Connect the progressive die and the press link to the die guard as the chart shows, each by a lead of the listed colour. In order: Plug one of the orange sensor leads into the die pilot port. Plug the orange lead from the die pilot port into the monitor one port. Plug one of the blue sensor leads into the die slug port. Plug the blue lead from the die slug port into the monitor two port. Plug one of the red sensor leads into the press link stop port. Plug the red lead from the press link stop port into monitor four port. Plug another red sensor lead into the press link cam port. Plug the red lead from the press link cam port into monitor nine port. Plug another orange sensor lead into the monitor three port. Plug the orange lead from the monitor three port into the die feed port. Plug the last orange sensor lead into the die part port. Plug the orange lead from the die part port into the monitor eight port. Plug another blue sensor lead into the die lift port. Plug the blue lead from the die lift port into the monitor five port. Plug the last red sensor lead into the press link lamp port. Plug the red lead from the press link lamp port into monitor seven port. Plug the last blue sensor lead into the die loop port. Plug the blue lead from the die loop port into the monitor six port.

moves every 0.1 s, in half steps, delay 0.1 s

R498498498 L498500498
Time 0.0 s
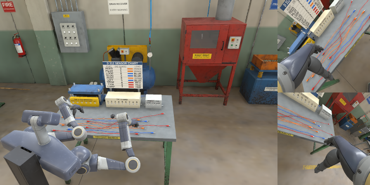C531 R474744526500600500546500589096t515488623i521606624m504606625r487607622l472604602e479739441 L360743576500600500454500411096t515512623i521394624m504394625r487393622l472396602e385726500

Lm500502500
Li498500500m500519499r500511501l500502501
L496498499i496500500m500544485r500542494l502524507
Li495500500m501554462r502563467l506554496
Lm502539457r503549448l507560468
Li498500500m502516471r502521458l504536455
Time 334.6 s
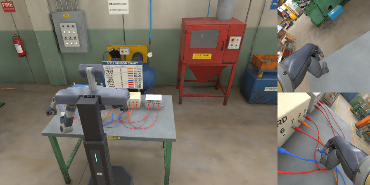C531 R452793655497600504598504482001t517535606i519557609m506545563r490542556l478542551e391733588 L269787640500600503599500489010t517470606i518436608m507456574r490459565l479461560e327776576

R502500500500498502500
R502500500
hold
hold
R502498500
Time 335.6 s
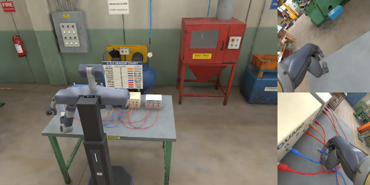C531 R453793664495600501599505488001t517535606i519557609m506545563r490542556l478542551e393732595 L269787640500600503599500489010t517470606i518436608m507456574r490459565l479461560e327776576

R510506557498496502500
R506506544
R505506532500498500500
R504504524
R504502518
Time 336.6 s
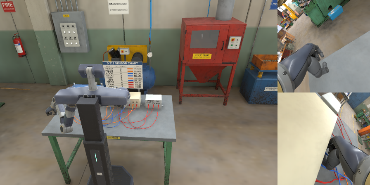C531 R455795682495600498599505490001t517535606i519557609m506545563r490542556l478542551e402731613 L269787639500600503599500489010t517470606i518436608m507456574r490459565l479461560e327776576

R498502522
R499502526
R499500528
R498500524502498502500
hold
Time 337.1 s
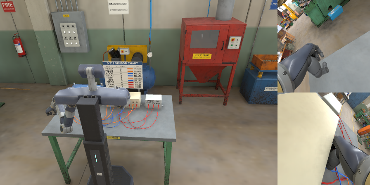C531 R455795684495600498599505489001t514535606i518557609m506545563r490542556l478542551e404731615 L269787639500600503599500489010t517470606i518436608m507456574r490459565l479461560e327776576

hold
hold
R498498504502498500500
R501498488500500500500t504515491i503485490r500501499
R501500488t501505497i501494497r500501500
R499500490t498499500i499501500r500499500
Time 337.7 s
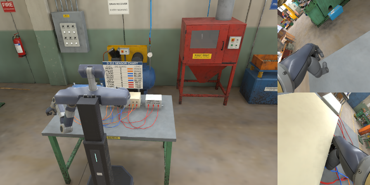C531 R455795683495600499599504489001t516535606i519557609m506545563r490542556l478542551e402732613 L269787640500600503599500489010t517470606i518436608m507456574r490459565l479461560e327776576

Rt498498500i499502500r500499500
Rt498497501i499503500
Ri500502500
Rt500498500
Ri500502500
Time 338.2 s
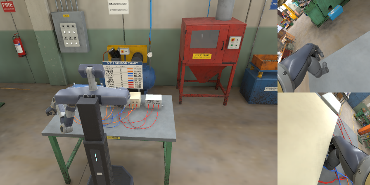C531 R455795682495600498599505489005t514532607i518559609m506545563r490542556l478542551e402731613 L269787639500600503599500489010t517470606i518436608m507456574r490459565l479461560e327776576

R502500496t500499499
R503492494
R503482490t501495500i499507500m500500502r500500502l500499501
R502464480t502498501i499506500m500499506r500499504l500498504e485480489
R503454466t502500501i499502500m500498507r500499503l500499503
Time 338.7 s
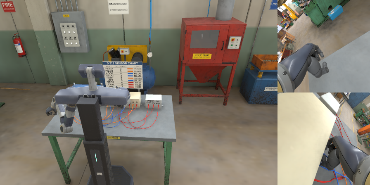C531 R455791680495600498599505489011t515528606i517566608m506544566r490541558l478540553e400729611 L269787640500600503599500489010t517470606i518436608m507456574r490459565l479461560e327776576

R504462441502500500500t502501500m500499507r500499506l501498503
R506474421502500498500m500500505l501498503e466498437
R509482409502500498500t501500500i500499499r500500504e467500431
R513484406502500498500r500500502l500500502e473502428
R517482408502500496500r500500502e479504428
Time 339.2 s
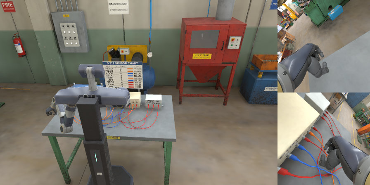C531 R457783659496600501599504489009t517529606i518564608m506543573r490540565l479538558e391728594 L269787639500600503599500489010t517470606i518436608m507456574r490459565l479461560e327776576

R520482412502500496500m500500501l500501501e483502431
R521482424502500496500l500501501e486500437
R518484438502502496500
R512490459l500500501
R508496475
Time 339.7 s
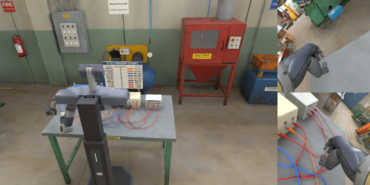C531 R461779641500600503599501489009t517530606i518564608m506543574r490540566l478539559e388729578 L269787639500600503599500489010t517470606i518436608m507456574r490459565l479461560e327776576

R505498487
R503498494
R502498496
R502498496
hold
hold
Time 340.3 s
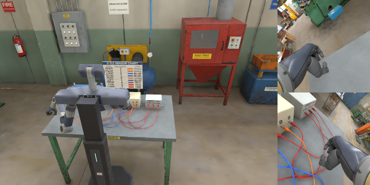C531 R462779639500600502599500488009t517530606i518564608m506543574r490540566l478539559e388729577 L269787640500600503599500489010t517470606i518436608m507456574r490459565l479461560e327776576

hold
hold
hold
hold
hold
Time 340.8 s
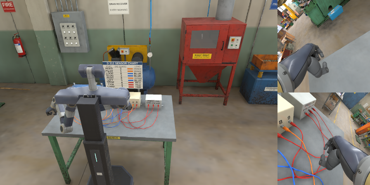C531 R462779639500600502599500488009t517530606i518564608m506543574r490540566l478539559e388729577 L269787640500600503599500489010t517470606i518436608m507456574r490459565l479461560e327776576

hold
hold
hold
hold
hold
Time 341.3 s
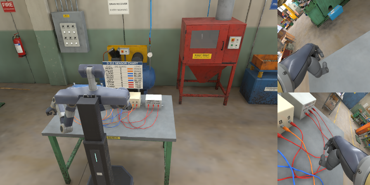C531 R462779639500600502599500488009t517530606i518564608m506543574r490540566l478539559e388729577 L269787640500600503599500489010t517470606i518436608m507456574r490459565l479461560e327776576

done
